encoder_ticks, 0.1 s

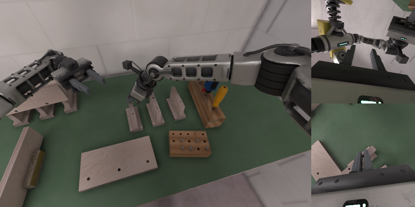R joints 81 10 -102 77 -88 40 -13, 487 113 123, 13 56 -82, 98 -21 0, 6. L joints 54 41 -54 63 -29 111 87, 410 185 271, -58 -82 0, 82 -58 0, 42. Torso joints 467. Base. Head 0 50. Camera 117 1 535, 64 0 -77, 1 -100 0
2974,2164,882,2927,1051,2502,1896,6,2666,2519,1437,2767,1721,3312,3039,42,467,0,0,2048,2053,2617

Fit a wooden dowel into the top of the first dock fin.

2974,2165,883,2925,1054,2505,1892,0,2666,2519,1436,2767,1721,3312,3039,42,467,0,0,2048,2054,2616
